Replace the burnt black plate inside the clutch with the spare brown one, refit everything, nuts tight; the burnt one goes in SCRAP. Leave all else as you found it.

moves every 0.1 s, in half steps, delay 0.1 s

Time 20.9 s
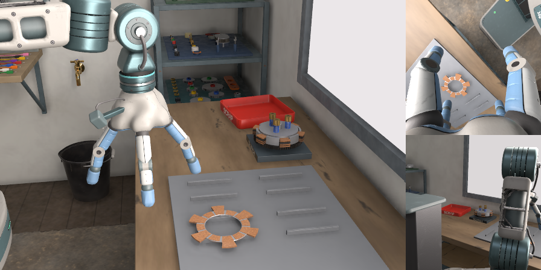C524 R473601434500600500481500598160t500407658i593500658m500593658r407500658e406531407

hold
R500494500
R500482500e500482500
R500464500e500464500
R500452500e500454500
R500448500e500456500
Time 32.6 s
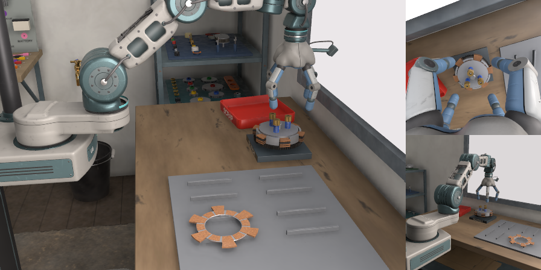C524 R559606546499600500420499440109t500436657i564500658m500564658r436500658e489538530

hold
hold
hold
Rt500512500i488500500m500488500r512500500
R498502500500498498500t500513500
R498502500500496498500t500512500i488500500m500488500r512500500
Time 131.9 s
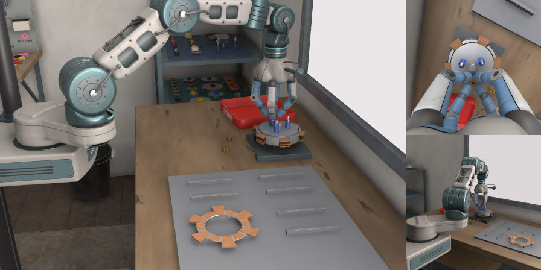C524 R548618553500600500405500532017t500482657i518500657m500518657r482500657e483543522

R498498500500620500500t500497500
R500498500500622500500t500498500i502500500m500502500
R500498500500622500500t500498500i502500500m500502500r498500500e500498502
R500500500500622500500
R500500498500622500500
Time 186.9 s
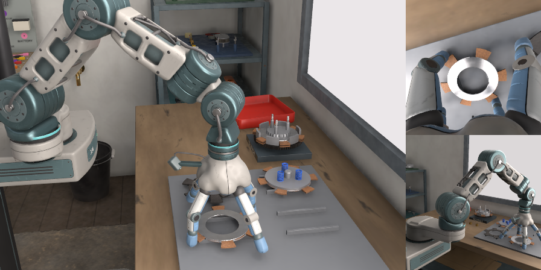C524 R509639447500600500579500562140t500420660i612500648m500579661r388500648e452533465

Ri493500504m500459501r507500504
Ri493500504r506500503
hold
Ri495500503r505500503
Ri496500502r506500503
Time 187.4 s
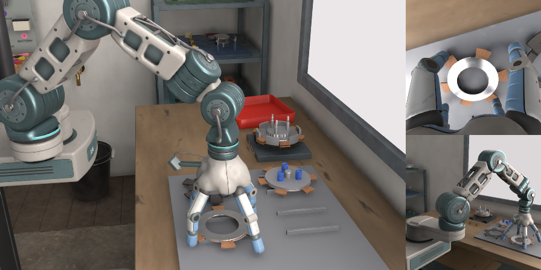C524 R509639447500600500579500562140t500420660i602500654m500579661r397500653e452533465

R498502500
R498492500
R498482500
R500470500i498500500e486494501
R502464502
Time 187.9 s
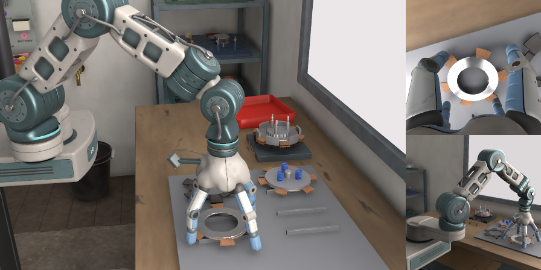C524 R509637447500600500579500562140t500420660i599500656m500579661r403500656e451532465

R505460511500498500500
R512460524500494500500
R521460548500486500500
R529462571500480500500
R537464590500474502500
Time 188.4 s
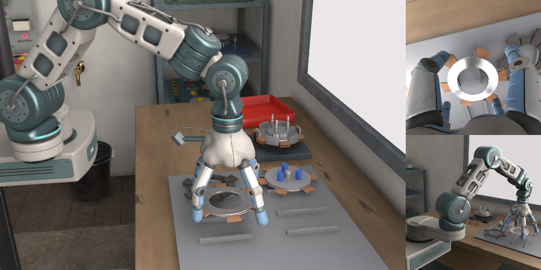C524 R512626454500600500574500567140t500420660i597500656m500579661r403500656e449529468

R541464599500470500500
R544466603500468500500
R542468605500470500500
R544470605500470500500
R544472605502470500500e532514542
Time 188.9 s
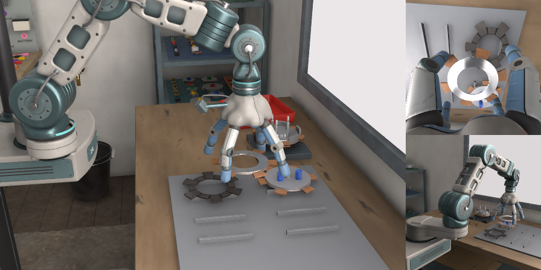C524 R523617481500600500553500585140t500420660i597500656m500579661r403500656e455527480

R542476605502468500500e537514545
R542480603500468500500e540514550
R544486605500470500500
R542492605500470500500
R544494603500470500500
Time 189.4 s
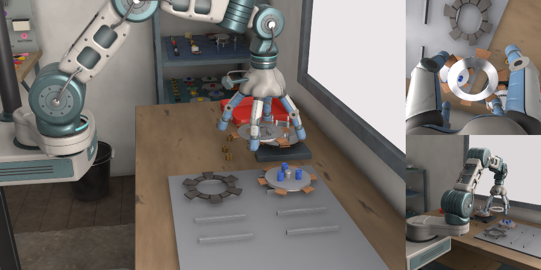C524 R535612509500600500527500596140t500420660i597500656m500579661r403500656e465531493

R544496605500470500500
R544500605502470500500
R542502603502470498500
R538504594500472498500
R533504581500476498500
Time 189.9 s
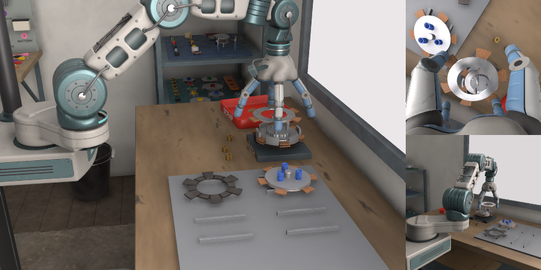C524 R547612537499600500499500600140t500420660i597500656m500579661r403500656e479538510

R523502556500484500500
R514502534502490500500
R505500513
hold
R500498500
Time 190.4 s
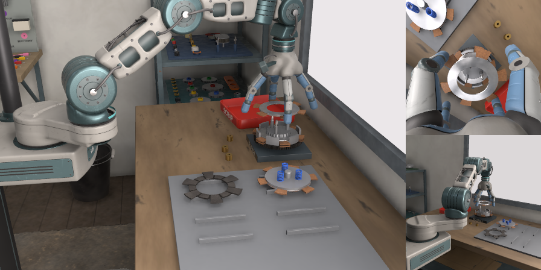C524 R551613548499600500488500599140t500420660i597500656m500579661r403500656e485543520

hold
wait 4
R500508500
R500516500498500498500
R500522500
R500522500500498500500
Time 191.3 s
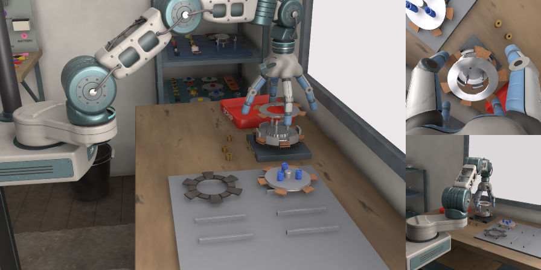C524 R551614548500600500488500599140t500420660i597500656m500579661r403500656e485543520

R500524500e503516495
R500526500500498500500
R500526500
R500528500500498500500
R500526500
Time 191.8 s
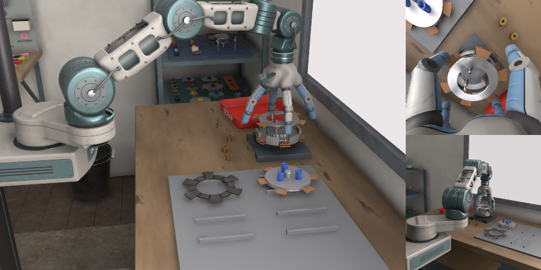C524 R552621548500600500486500599140t500420660i597500656m500579661r403500656e486546520

R500524500
R500522500
R500520500
R500518500
R500514500
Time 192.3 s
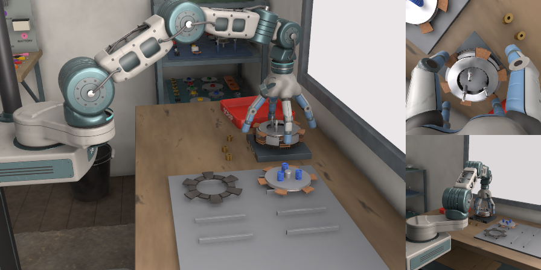C524 R552628548500600500486500599140t500420660i597500656m500579661r403500656e487548520

R500510500
R500506500
hold
hold
Rt500517502m500469502
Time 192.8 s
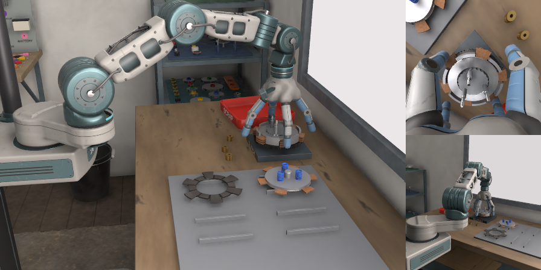C524 R552630548500600500486500599140t500420660i597500656m500579661r403500656e487549521

Rt500506501m500490502
Rt500499500m500501500
R500496498
R500490498
R500478500
R500464500t500499500i505500498m500501500r495500498
R500450500t500498500i506500497m500501500r494500497
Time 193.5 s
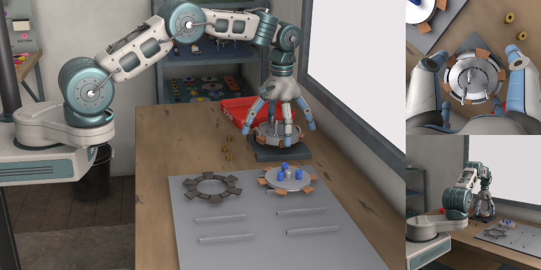C524 R552628548500600500486500599144t500418660i597500656m500581661r403500656e487548520

R500442500t500495499i513500493m500504498r485500491
R500440502t500495498i515500491m500505497r482500488
R500442498t500496498i517500489m500506497
R499450488500502500500t500497499i514500490m500505498r488500491
R500462471500508500500i510500492r492500494
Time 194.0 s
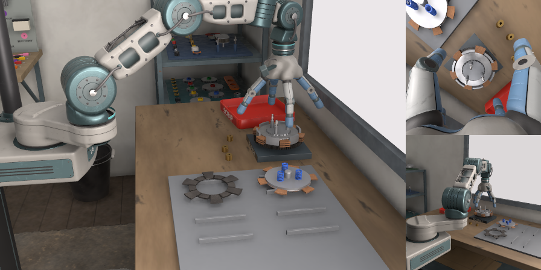C524 R552614548500600500486500599154t500413658i613500646m500586659r385500645e485543520

R499474443500516500500i506500495
R497484416500524500500m500501500r497500497e488490449
R496492394500530500500
R497498380500532500500m500501500
R496506376500534502500
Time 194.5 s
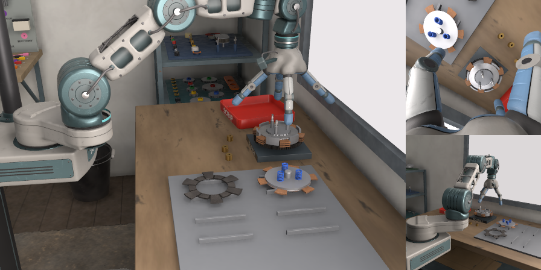C524 R551607530501600500503500600159t500411658i624500638m500589658r376500638e482539510

R497514378500534502500
R497522388500530500500
R497530404500526500500
R497538433498520500500
R499546459498512500500e501518479
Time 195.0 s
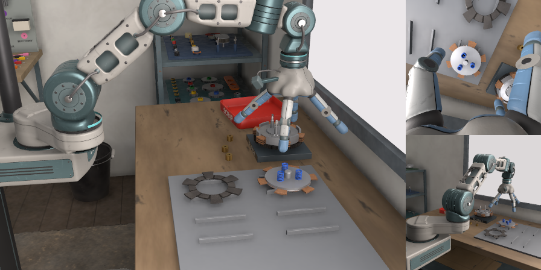C524 R550612500500600500531500595160t500411658i624500638m500590658r376500638e479538494

R500550484
R501550494
R500544502
R498534502
R500518498
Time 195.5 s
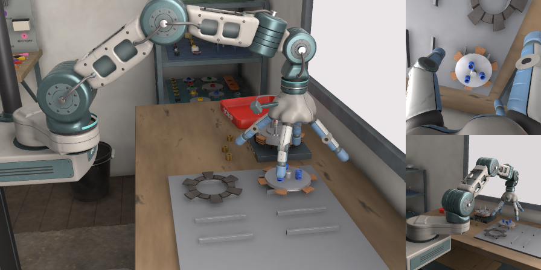C524 R550624495499600500536501593160t500411658i624500638m500590658r376500638e480542491

hold
hold
hold
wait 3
R500512502t500502501m500496502
R500526502502502500500t500510502i496500504m500484504r502500502
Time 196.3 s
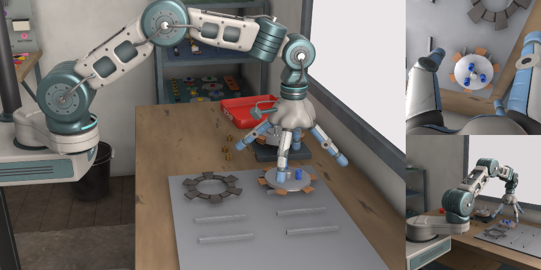C524 R550626494500600500536501593160t500411658i624500638m500590658r376500638e481543491

R498536502t500504501i499500501m500493502r501500500
R498536500500502498500t500512502i496500504m500481503r503500503
R500534502t500494498i502500498m500508497r499500499
R500532502500502500500
R500526500m500513496
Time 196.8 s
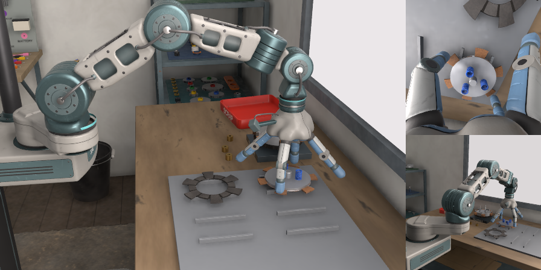C524 R550635495500600500537500593136t500420660i621500641m500575661r378500640e482546491

R500516500
R500506500
R500502500
hold
hold
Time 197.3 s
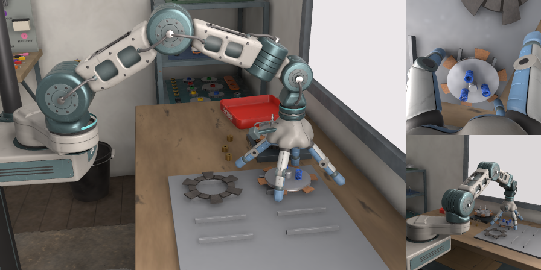C524 R550639495500600500538500593157t500412658i624500638m500588657r376500638e483547491

Rt500506500m500494500
Rt500512500m500488500
Rt500511500m500488500
Rt500502500m500495501
Rt500511503i498500502m500479504r502500502
Rt500523503i495500505m500461502r505500505
R500496498t500530502i493500506m500453500r507500506
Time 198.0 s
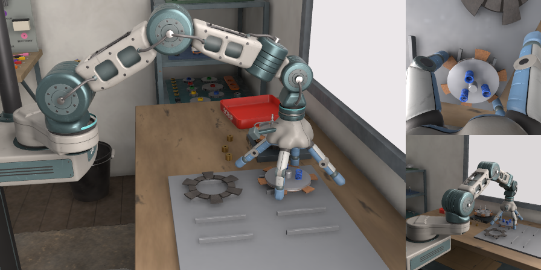C524 R550639495500600500538500593142t500420658i623500639m500580658r376500639e483547491

R500474498i493500506m500454499r507500506
R500446500t500531500i493500506m500453497r507500506
R500420502i493500505r507500505
R500408502r506500504e484474500
R500406508500496500500i496500503r505500503e486478503
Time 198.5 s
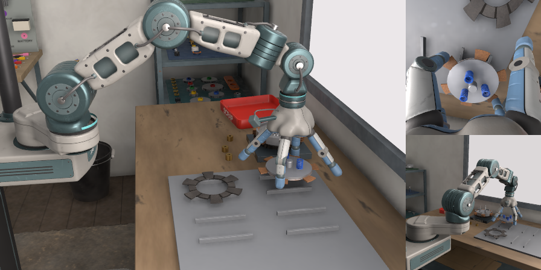C524 R550629495500600500538500593138t500422658i613500647m500579658r386500647e481543491

R499410523500492500500i494500504r506500504
R502428547500488500500r507500504
R503448567500482500500i498500501
R503470584498478502500i499500500
R503482594500474500500i499500501r504500502
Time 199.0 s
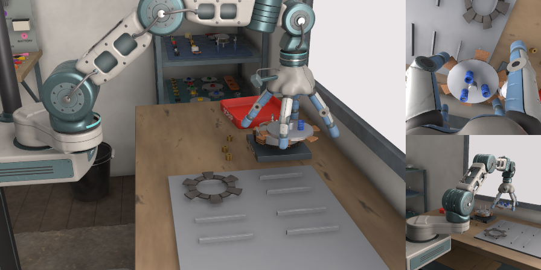C524 R550609504501600500529500596139t500422658i606500652m500580658r396500653e478538496

R502496600500472500500i496500502r504500502
R502504600500472500500
R502512600500474500500i499500500r503500501
R502516598500474500500i498500501r503500501e516518554
R502516588500476500500i497500502e515520550
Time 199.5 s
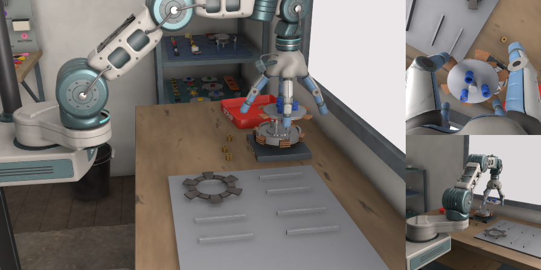C524 R551608530500600500505500600139t500422658i603500653m500580658r401500655e482539510

R503516575500480500500e512522542
R502514553502486500500
R499510531502490500500i500500499
R499504513
hold
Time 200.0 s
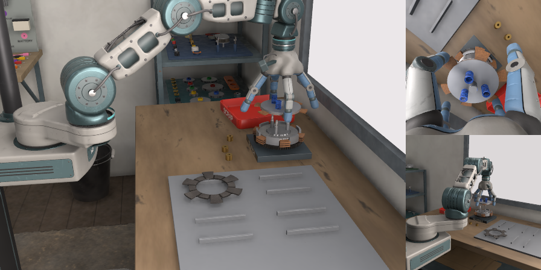C524 R552612547500600500488500599139t500422658i600500655m500580658r403500656e485543520

Ri497500501
hold
hold
hold
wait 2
R500506500
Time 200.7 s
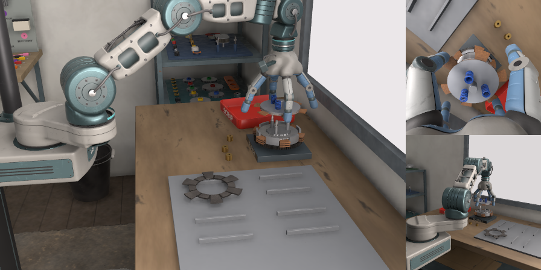C524 R551612548500600500488500599139t500422658i598500655m500580658r403500656e485544520

R500514500
R500520500
R500520498
R500522498
R500524498
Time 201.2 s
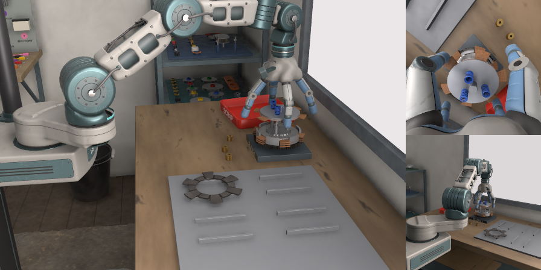C524 R551617548500600500488500599139t500422658i598500655m500580658r403500656e485545520

R498524500
R498524500
R498524500
R500524500
R500520500
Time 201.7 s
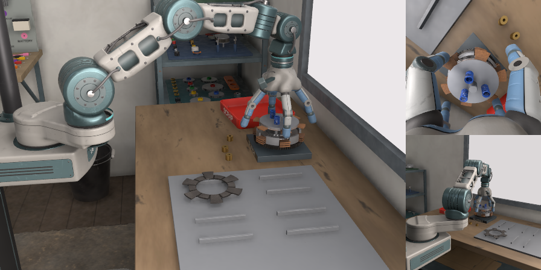C524 R551624548500600500488500599139t500422658i598500655m500580658r403500656e486546520

R500518500
R500516498
R500514498
R500508500
R500504500
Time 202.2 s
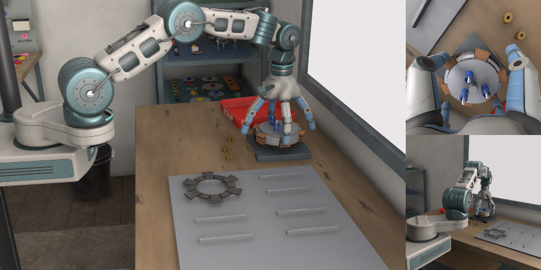C524 R551629547500600500488500599139t500422658i598500655m500580658r403500656e486548520

hold
hold
R500500500498500500500t500524502m500459500
Rt500519502i499500501m500467502
Rt500506503i498500501m500484504r502500501
Rt500498502i497500501m500498503r503500501
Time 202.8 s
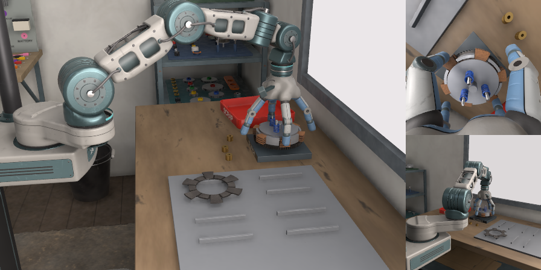C524 R551629548500600500488500599139t500422658i597500656m500580658r403500656e486548520

Rt500486500i497500502m500512500r503500502
Rm500512499
Rt500490498m500511498
Ri499500500r501500500
hold
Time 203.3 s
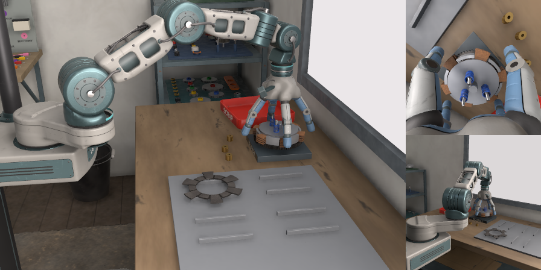C524 R551629547500600500488500599160t500407658i594500658m500592658r406500658e486548520

R500496500t500506500i494500500m500494500r506500500
R500484500t500512500i488500500m500488500r512500500
R500468500t500512500i489500500r512500500
R500452500t500511499i490500499m500490499r511500499
R500442500t500511500i490500500m500490500r510500500
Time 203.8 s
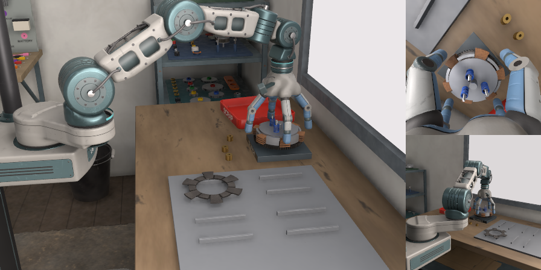C524 R551626547500600500488500599147t500417658i584500658m500584658r417500658e486547520

R500440502t500512500i489500500m500489500r511500500
R498444500t500513500i489500500m500489500r512500500
R489452505500494500500t500512500i489500500m500489500r511500500
R476462512500484500500t500512500i489500500m500489500r511500500
R452476523500472500500t500512500i489500500m500489500r511500500e466478495
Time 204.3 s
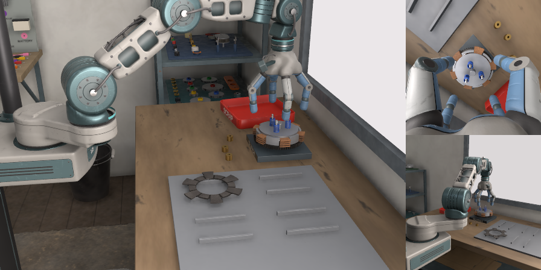C524 R551611548500600500486500599113t500436657i569500658m500569658r433500658e484542520

R430488536500458500500t500512500i489500500m500489500r511500500e454478494
R411498543500448500500t500512500i489500500m500489500r511500500e444468496
R402508547500442502500t500512500i488500500m500488500r512500500e442468497
R408518546500444502500t500512500i488500500m500488500r512500500
R421528539500452502500t500512500i488500500m500488500r513500500
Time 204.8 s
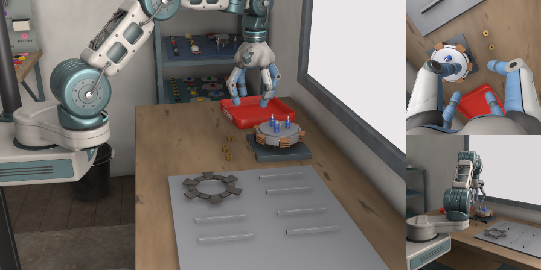C524 R531609558501600500449500586079t500455658i552500658m500552658r448500658e471534519

R443542527500466502500t500512500i487500500m500487500r513500500
R465552518500480500500t500512500i487500500m500487500r513500500
R483556508500492500500t500505500i487500500m500487500r513500500
R494556501t500505500i488500500m500488500r511500500
R500550500t500507497i489500496m500490496r510500496
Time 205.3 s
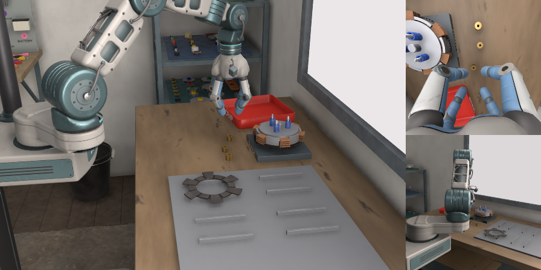C524 R518620564500600500427501568042t500472658i534500658m500534658r467500658e464533521

R502540500t500502500i495500500m500495500r504500500
R500520500t500508497i487500495m500487495r513500495
R500506500t500498501i500500501m500500501r500500501
Rr498500501
hold
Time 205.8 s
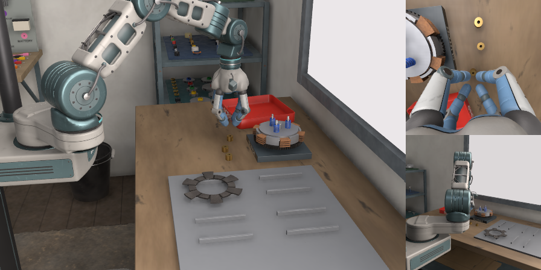C524 R518629564500600500427500569022t500479656i520500655m500520655r481500655e466536522

hold
hold
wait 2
R500514500
R500526500
R500536500
